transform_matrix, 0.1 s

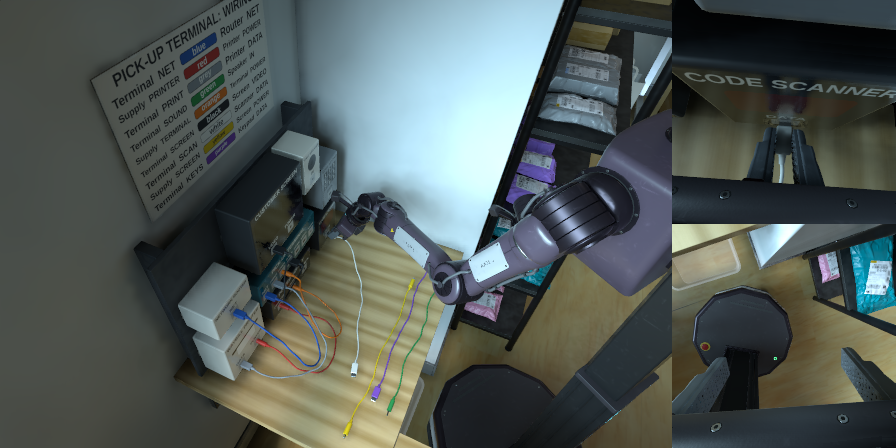R 261 -22 110, 2 -16 -99, 35 -92 16, 110. L 637 355 61, 46 32 -83, 56 -83 -1, 15. Base. Camera -181 835 1110, 59 -35 -73, -51 -86 0
right matrix: 0.935 0.353 0.022 0.261 0.352 -0.921 -0.165 -0.022 -0.038 0.162 -0.986 0.110; gripper: 0.110
left matrix: 0.686 0.561 0.463 0.637 0.461 -0.828 0.320 0.355 0.563 -0.006 -0.827 0.061; gripper: 0.015
base: 0.000 0.000 0.000

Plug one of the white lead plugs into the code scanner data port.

right matrix: 0.935 0.353 0.021 0.263 0.352 -0.921 -0.166 -0.021 -0.040 0.162 -0.986 0.109
left matrix: 0.677 0.562 0.476 0.648 0.459 -0.827 0.324 0.361 0.576 -0.001 -0.817 0.063; gripper: 0.000
